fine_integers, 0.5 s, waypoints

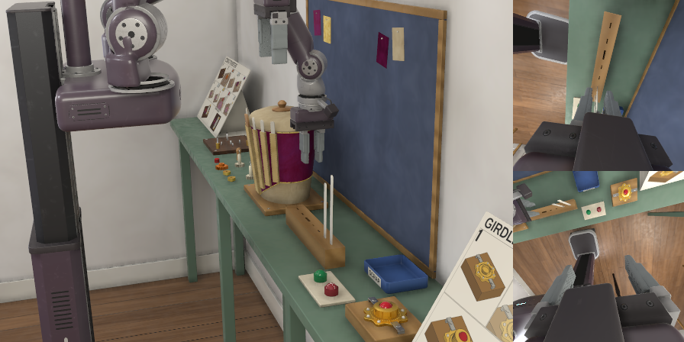R 314 -260 525, 0 0 -100, 0 -100 0, 94. L 465 -9 233, -1 1 -100, 100 5 -1, 24. Base. Camera -20 -1634 726, 20 93 -30, 98 -22 -3
31400,-25970,52480,31405,2,-20,9400,46547,-887,23301,-21570,-22615,21,2425,0,0,0

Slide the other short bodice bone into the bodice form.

31407,-26014,52462,31411,2,-14,9400,47558,-7963,21060,-21662,-22675,83,2425,-6,-9,-1
